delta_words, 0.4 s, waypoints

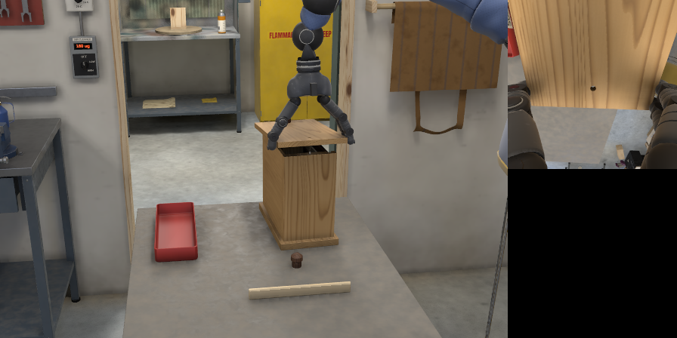R 139 503 1589, 4 99 -11, 98 -2 19, 152, tips 0 -100 171, 15 100 172, -15 100 172. Base. Camera 797, 0 34 94, 100 1 0

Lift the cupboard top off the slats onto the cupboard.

R left 33 up 3 near 3 cw 7 tipright 1t500523509i500481508m500482507 B500500500
